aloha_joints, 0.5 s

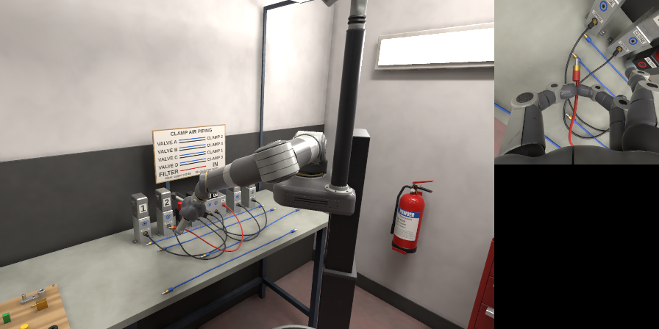R joints -88 83 -66 129 114 48 9, 551 150 134, 54 -9 -84, 13 -97 19, 0, tips 0 -12 158, 30 94 176, 0 8 162, -30 94 177. Torso joints 989. Base. Camera -36 1106 720, 29 -92 -27, -95 -30 2
[-1.539, 1.448, -1.152, 2.257, 1.982, 0.841, 0.159, 0.00, 0.000, -0.012, 0.158, 0.030, 0.094, 0.176, 0.000, 0.008, 0.162, -0.030, 0.094, 0.177, 0.989, 0.000, 0.000, 0.000]

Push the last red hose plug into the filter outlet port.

[-1.333, 1.382, -1.080, 2.155, 1.654, 0.519, 0.851, 0.00, 0.000, 0.008, 0.143, 0.030, 0.094, 0.177, 0.000, -0.025, 0.133, -0.030, 0.095, 0.176, 0.989, 0.000, 0.000, 0.000]
